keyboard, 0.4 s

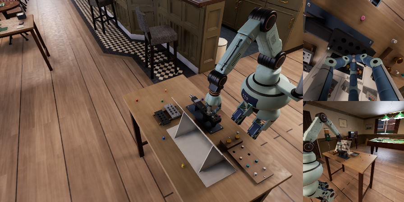R 292 882 839, -1 100 0, 43 0 -90, 7, tips 0 -11 146, 11 6 146, -10 6 146. Base. Camera 1003, -5 67 74, 100 8 0

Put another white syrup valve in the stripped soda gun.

> a1 f3 w1 x7
